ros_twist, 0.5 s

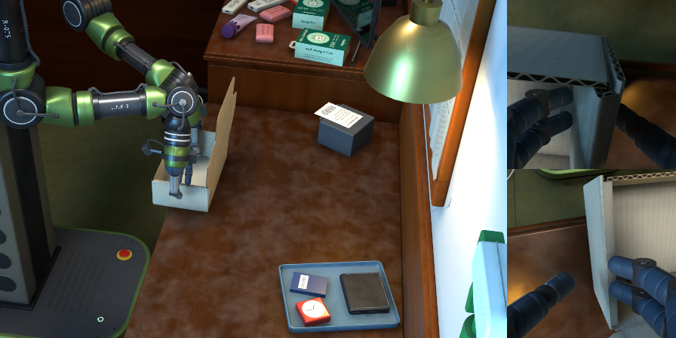R 394 -138 786, 2 22 -98, 5 97 22, 28, tips 0 -23 145, 12 22 147, -12 22 147. L 387 113 723, 14 -2 -99, 4 100 -2, 29, tips 0 23 145, 12 -23 147, -12 -22 147. Base. Camera 697 -1549 1955, -7 79 -61, 99 12 4

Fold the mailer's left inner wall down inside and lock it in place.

right_twist: {linear: {x: 0.000, y: 0.000, z: 0.000}, angular: {x: 0.00, y: 0.00, z: 0.00}}
right_gripper: {position: 0.028}
right_thumb: {thumb_x: 0.000, thumb_y: 0.000, thumb_z: 0.000}
right_index: {index_x: 0.000, index_y: 0.000, index_z: 0.000}
right_middle: {middle_x: 0.000, middle_y: 0.000, middle_z: 0.000}
left_twist: {linear: {x: 0.000, y: -0.006, z: 0.009}, angular: {x: -0.17, y: 0.07, z: -0.01}}
left_gripper: {position: 0.021}
left_thumb: {thumb_x: 0.000, thumb_y: -0.007, thumb_z: 0.002}
left_index: {index_x: 0.000, index_y: 0.013, index_z: 0.001}
left_middle: {middle_x: 0.000, middle_y: -0.003, middle_z: 0.001}
cmd_vel: {linear: {x: 0.000, y: 0.000}, angular: {z: 0.000}}
